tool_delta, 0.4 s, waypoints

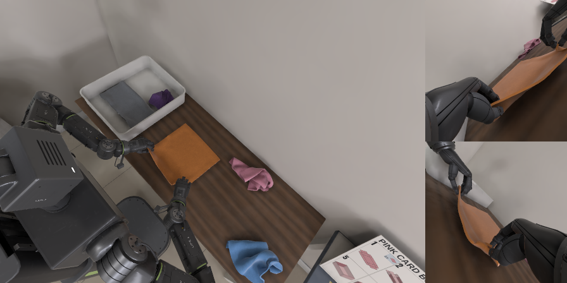R -22 989 275, 6 90 44, 14 -45 88, 1, tips 13 35 103, 18 48 105, 3 49 105, -11 44 102, -24 45 92. L -179 988 435, 42 89 14, -79 44 -41, 1, tips 13 -35 103, 17 -49 105, 3 -50 104, -10 -44 103, -23 -47 92. Base. Camera 1828, 11 89 45, 99 -13 0

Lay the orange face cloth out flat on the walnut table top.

R509482509505500499499t501509496i500493498m500497498r500500500l500501500 L504519508495500500499t501491496i500507497m500502499 B500500500
